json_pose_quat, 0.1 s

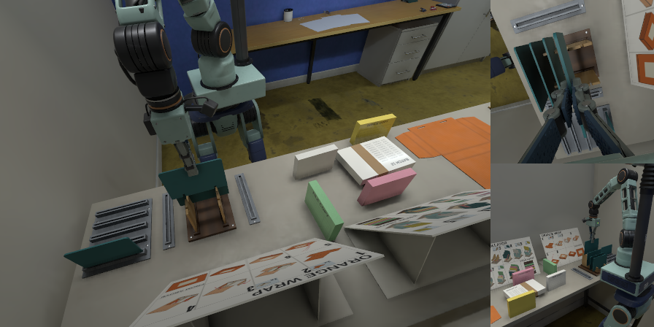R 442 -185 241, 0 0 -100, 100 -8 0, 3. Base. Camera 842 -151 638, -66 17 -73, 34 94 -8
{"arm": {"position": [0.442, -0.185, 0.241], "rotation": [0.002, 0.736, 0.677, 0.002], "gripper": 0.003}, "base": [0.000, 0.000, 0.000]}

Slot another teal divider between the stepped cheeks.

{"arm": {"position": [0.442, -0.185, 0.234], "gripper": 0.000}}
